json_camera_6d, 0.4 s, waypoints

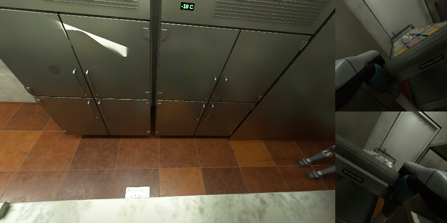R 3012 401 1451, 39 58 72, 92 -27 -28, 0, tips 16 59 147, 30 60 154, 6 79 150. L 3003 146 1663, 28 55 79, -95 28 15, 0, tips 18 -50 150, 30 -59 153, 4 -57 152. Base. Camera 1108, 9 -65 -75
{"right": {"position": [3.012, 0.401, 1.451], "rotation": [-0.033, -0.771, 0.636, 0.921, -0.270, -0.279], "gripper": 0.000, "thumb": [0.016, 0.059, 0.147], "index": [0.030, 0.060, 0.154], "middle": [0.006, 0.079, 0.150]}, "left": {"position": [3.003, 0.146, 1.663], "rotation": [0.139, 0.789, -0.598, -0.950, 0.278, 0.145], "gripper": 0.000, "thumb": [0.018, -0.050, 0.150], "index": [0.030, -0.059, 0.153], "middle": [0.004, -0.057, 0.152]}, "base": [0.000, 0.000, 0.000]}

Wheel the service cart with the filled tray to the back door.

{"right": {"position": [3.010, 0.400, 1.450], "rotation": [-0.058, -0.767, 0.639, 0.919, -0.290, -0.265], "gripper": 0.000, "thumb": [0.027, 0.088, 0.133], "index": [0.028, 0.033, 0.140], "middle": [0.006, 0.080, 0.150]}, "left": {"position": [3.000, 0.146, 1.662], "rotation": [0.137, 0.788, -0.600, -0.951, 0.275, 0.144], "gripper": 0.000, "thumb": [0.027, -0.084, 0.134], "index": [0.028, -0.032, 0.139], "middle": [0.007, -0.048, 0.147]}, "base": [0.000, 0.000, 0.000]}
